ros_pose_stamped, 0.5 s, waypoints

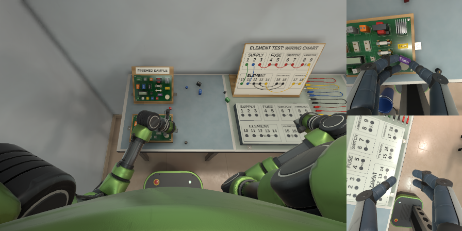R 299 -551 206, -5 -42 -90, -94 -29 19, 34, tips 0 -26 145, 12 25 146, -12 25 146. L 386 33 37, 23 2 -97, -17 -98 -6, 17, tips 0 18 145, 12 -19 146, -12 -13 144. Base. Head 0 65. Camera 92 -1 851, 42 0 -91, 0 -100 0
right_pose: {position: {x: 0.2987, y: -0.5509, z: 0.2056}, orientation: {x: 0.798, y: -0.561, z: 0.102, w: 0.194}}
right_gripper: {position: 0.0337}
right_thumb: {thumb_x: 0.0000, thumb_y: -0.0257, thumb_z: 0.1449}
right_index: {index_x: 0.0115, index_y: 0.0252, index_z: 0.1465}
right_middle: {middle_x: -0.0115, middle_y: 0.0250, middle_z: 0.1465}
left_pose: {position: {x: 0.3864, y: 0.0332, z: 0.0375}, orientation: {x: -0.989, y: 0.090, z: -0.116, w: 0.022}}
left_gripper: {position: 0.0169}
left_thumb: {thumb_x: 0.0000, thumb_y: 0.0182, thumb_z: 0.1450}
left_index: {index_x: 0.0115, index_y: -0.0186, index_z: 0.1464}
left_middle: {middle_x: -0.0115, middle_y: -0.0130, middle_z: 0.1444}
base: {forward: 0.0000, left: 0.0000, turn_left: 0.000}
head: {pan: -0.002, tilt: 1.135}

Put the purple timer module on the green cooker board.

right_pose: {position: {x: 0.2987, y: -0.5509, z: 0.2055}, orientation: {x: 0.799, y: -0.560, z: 0.101, w: 0.194}}
right_gripper: {position: 0.0339}
right_thumb: {thumb_x: 0.0000, thumb_y: -0.0267, thumb_z: 0.1450}
right_index: {index_x: 0.0115, index_y: 0.0249, index_z: 0.1465}
right_middle: {middle_x: -0.0115, middle_y: 0.0252, middle_z: 0.1465}
left_pose: {position: {x: 0.3794, y: 0.0788, z: 0.0095}, orientation: {x: -0.989, y: -0.145, z: -0.003, w: 0.015}}
left_gripper: {position: 0.0029}
left_thumb: {thumb_x: 0.0000, thumb_y: 0.0126, thumb_z: 0.1434}
left_index: {index_x: 0.0115, index_y: -0.0093, index_z: 0.1434}
left_middle: {middle_x: -0.0115, middle_y: -0.0136, middle_z: 0.1444}
base: {forward: 0.0001, left: 0.0003, turn_left: 0.000}
